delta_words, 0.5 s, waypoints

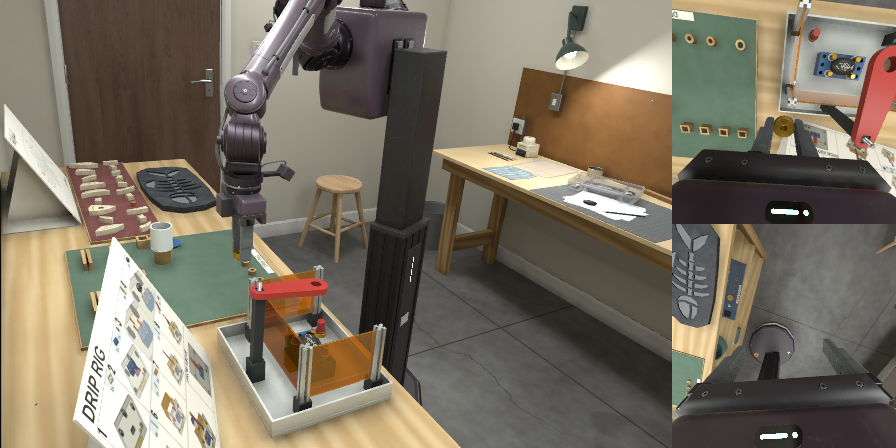R -162 262 1954, 0 100 0, 58 0 82, 110. L -142 450 907, -1 100 0, 49 0 -87, 28. Base. Camera 655, 3 39 92, 100 -8 0

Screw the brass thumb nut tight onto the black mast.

R right 0 tipaway 0 L right 37 up 45 near 91 ccw 18 close 28 B500500500
